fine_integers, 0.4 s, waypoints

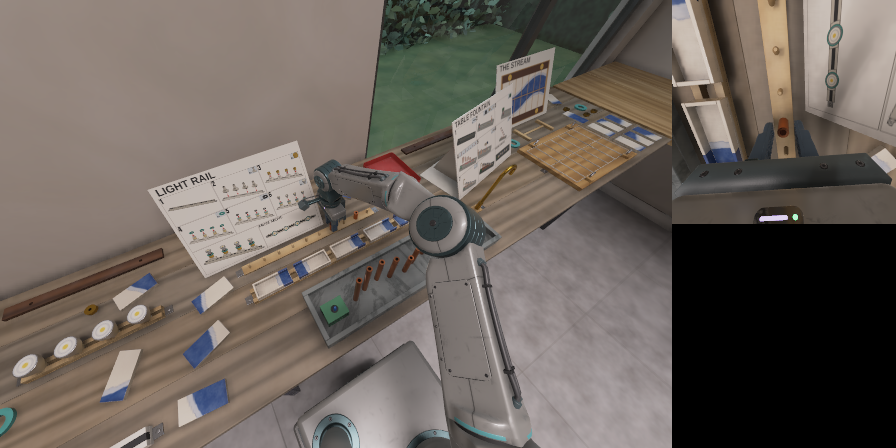R 188 643 37, 0 -1 -100, 0 100 -1, 29. Base. Head 60 54. Camera -40 214 716, 29 51 -81, 87 -50 0
18792,64336,3729,-19,31382,-193,2934,0,0,0,10512,9489

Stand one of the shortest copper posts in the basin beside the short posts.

18717,64299,2334,-19,31359,-134,834,1,3,3,10506,9490
